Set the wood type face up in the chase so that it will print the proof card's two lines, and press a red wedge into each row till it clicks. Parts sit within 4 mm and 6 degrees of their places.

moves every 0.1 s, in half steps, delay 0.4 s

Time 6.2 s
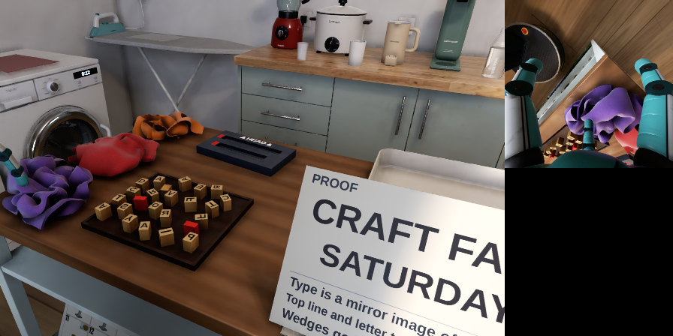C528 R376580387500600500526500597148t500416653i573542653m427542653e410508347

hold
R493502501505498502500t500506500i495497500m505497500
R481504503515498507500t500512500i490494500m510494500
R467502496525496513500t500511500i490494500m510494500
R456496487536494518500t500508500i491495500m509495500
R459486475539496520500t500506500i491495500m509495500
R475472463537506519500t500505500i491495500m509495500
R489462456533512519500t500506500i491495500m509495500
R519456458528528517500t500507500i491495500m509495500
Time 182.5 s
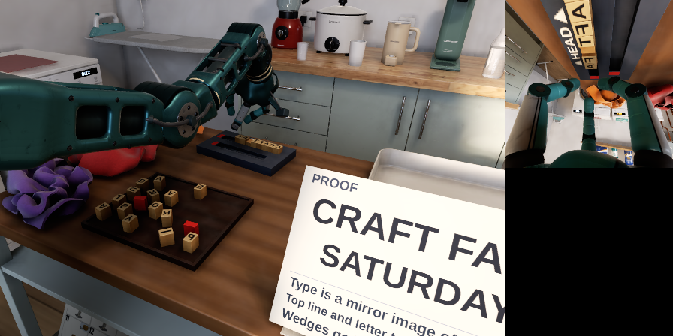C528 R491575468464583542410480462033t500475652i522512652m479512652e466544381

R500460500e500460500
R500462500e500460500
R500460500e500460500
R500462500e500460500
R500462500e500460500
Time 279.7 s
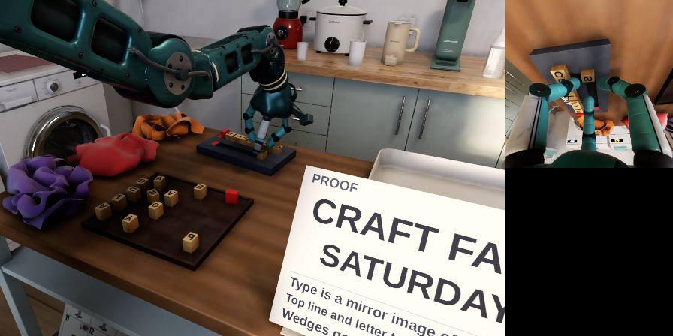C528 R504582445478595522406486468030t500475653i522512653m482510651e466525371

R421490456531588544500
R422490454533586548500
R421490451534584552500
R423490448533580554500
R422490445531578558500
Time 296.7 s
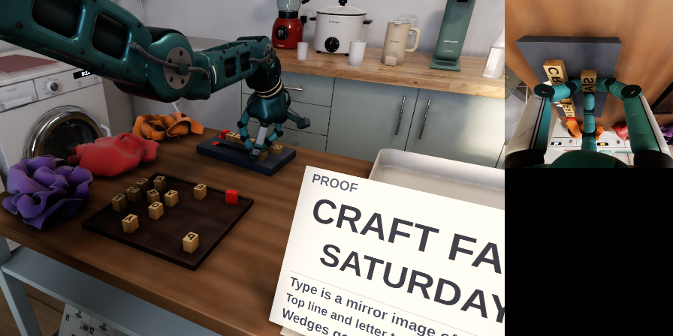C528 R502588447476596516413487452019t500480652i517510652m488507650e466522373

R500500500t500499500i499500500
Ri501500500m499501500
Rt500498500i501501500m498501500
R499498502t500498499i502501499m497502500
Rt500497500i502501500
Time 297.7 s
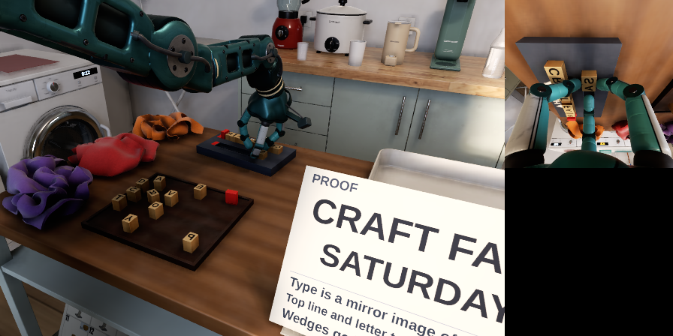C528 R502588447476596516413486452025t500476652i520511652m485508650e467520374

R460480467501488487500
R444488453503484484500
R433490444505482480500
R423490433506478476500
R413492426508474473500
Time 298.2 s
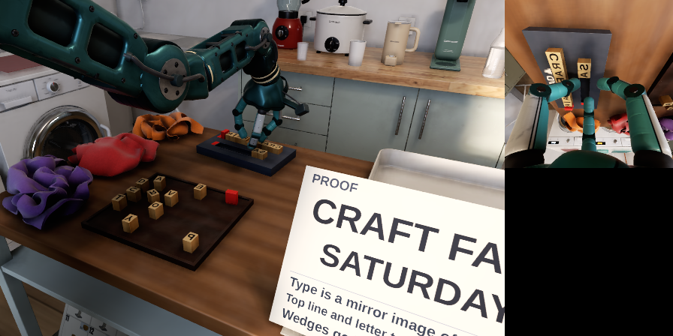C528 R500580446478596516414488450030t500476652i521512653m480511652e464526371

R407494419508472473500
R404494415510472472500
R404496415512472473500
R404498415514472473500
R406500416515472476500
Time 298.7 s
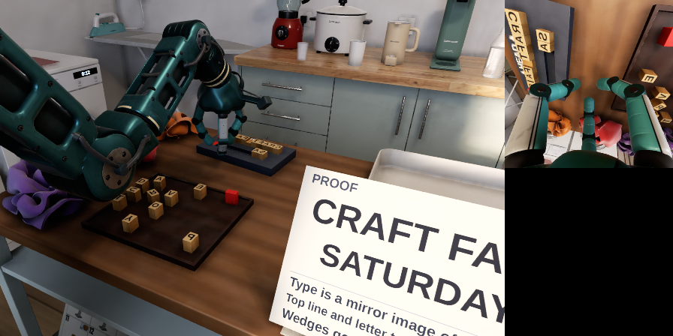C528 R480577429497598520425511434031t500476652i521512653m480512652e448550353

R406502416519472478500
R413506421518474480500
R423506428517478481500
R439508444515482487500
R456512461510486492500
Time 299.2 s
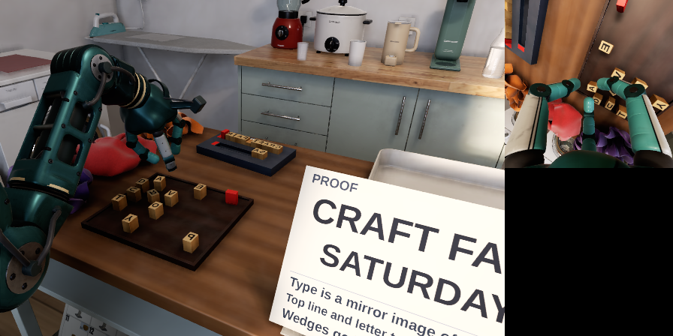C528 R455575407514593534449536422031t500476652i521512653m479512652e431564323

R473514477507490494500
R487512490
R496510498
hold
hold
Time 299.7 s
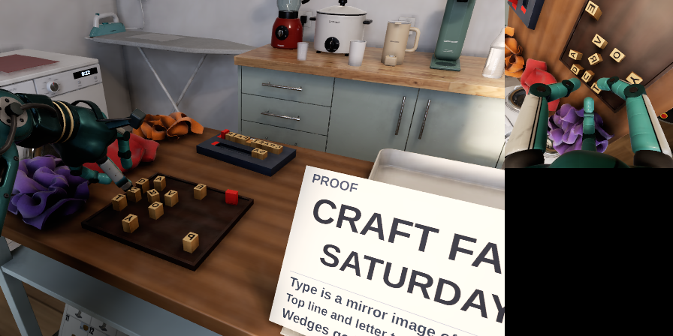C528 R439577392519585549468552421031t500476652i521512653m479512652e431563291

hold
R500516515
R498532528
R497538525
R499534513
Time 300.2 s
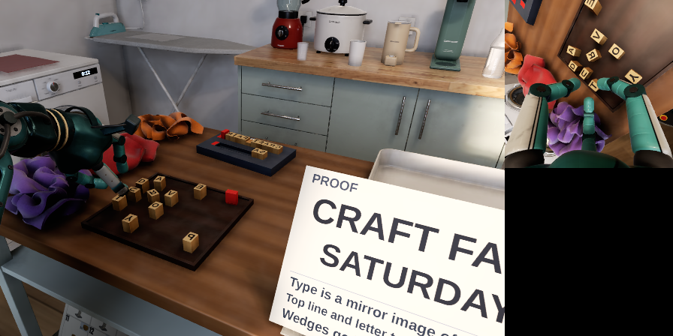C528 R438578392519585550470553421031t500476652i521512653m479512652e432563288

R498528504
R500522500
R501516498
R501510498
hold
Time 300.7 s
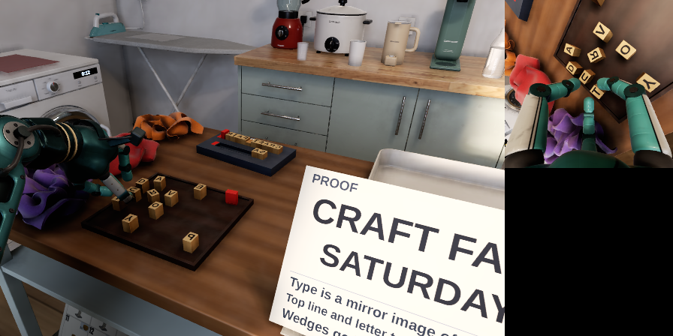C528 R438586396519585549470553421031t500476652i521512653m479512652e431563290

R499502502
hold
hold
Rt500502500i497498500m502499500
Rt500508500i492496500m507496500
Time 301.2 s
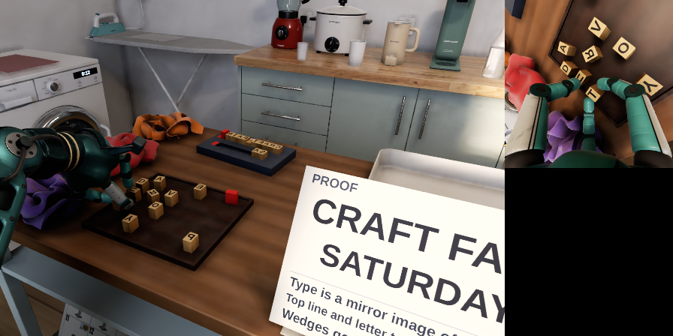C528 R438589396519585549470553421031t500476652i521512653m479512652e431563289

Rt500512500i490494500m510494500
Rt500502499i496498498m503498498
Rt500503498i494496496m506497497
hold
hold
R500500500
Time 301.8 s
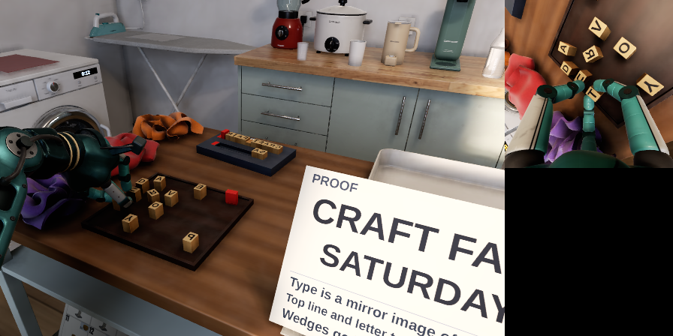C528 R438589396519585550470553421018t500483652i515509653m485509653e431563290

R500494500
R500486500
R500474500
R499462497
R496454489
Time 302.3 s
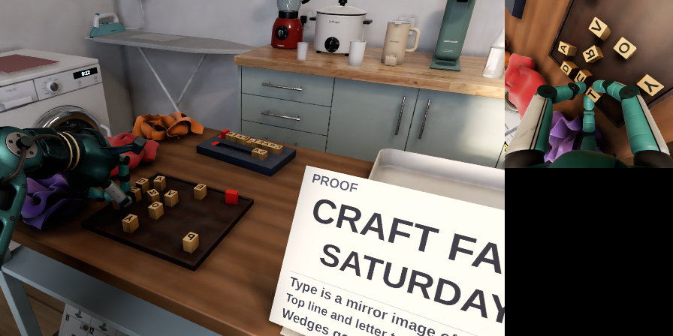C528 R438589396519585549470553421015t500486651i514508652m485509652e431563290

R493460481
R493494481
R497532488
R499548493
R499544497
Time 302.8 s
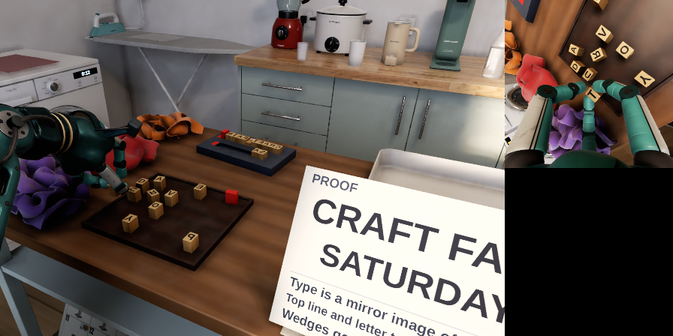C528 R437580395519585550470553421015t500486651i514508652m485509652e431563291

R500530500
R500516500
R500508500
R500504500
hold
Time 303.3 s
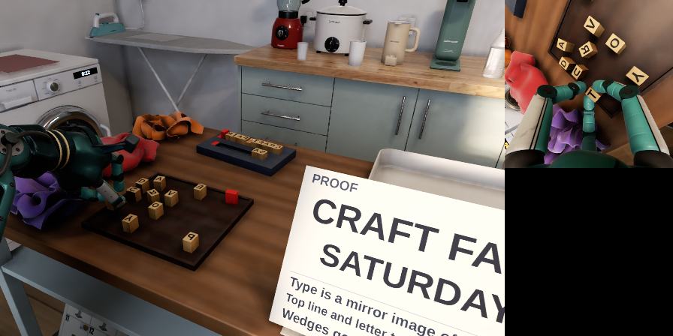C528 R437587392519585549470553421015t500486651i514508652m485509652e433562287

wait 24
Rt500498500i498499498m503498498
R501500503t500493501i503502500m498501500
Rt500491502i507504501m494503501
R501498503t500492502m494504501
Rt500496501
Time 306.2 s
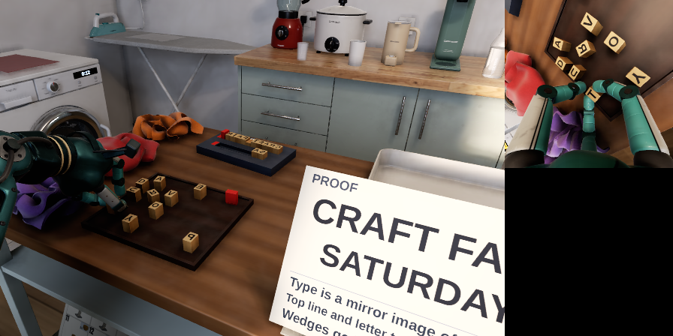C528 R437589392519585550470553421015t500486651i514508652m485509652e433562286

R500492500m498501500
R500484500
R500470500499500502500
R500462500496504505500
R499466502485514515500
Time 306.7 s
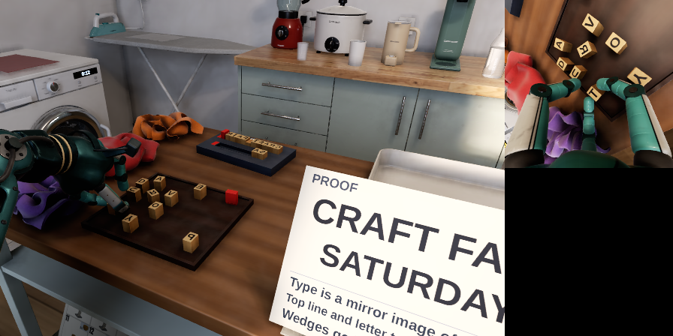C528 R437588393519585550470553421031t500476653i520512652m479512653e433562287

R497478503472524529500
R494482504461532544500
R495482502458538554500
R497484501463538553500
R501488498471534550500
